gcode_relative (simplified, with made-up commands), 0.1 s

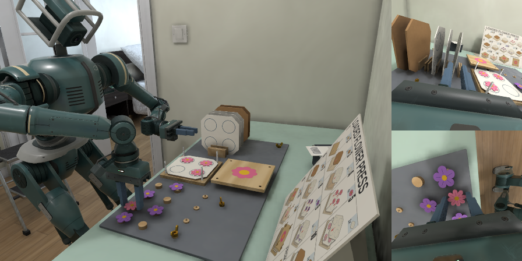R 496 -271 789, 0 0 -100, -100 0 0, 42. L 478 158 844, 100 -1 1, -1 -100 1, 19. Base. Camera 959 -818 1232, -41 85 -33, 91 42 -4

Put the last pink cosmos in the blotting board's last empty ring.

T1 G91 G1 X0.8 Y3.4 Z13.0 A0.0 B0.0 C0.0 S39.7
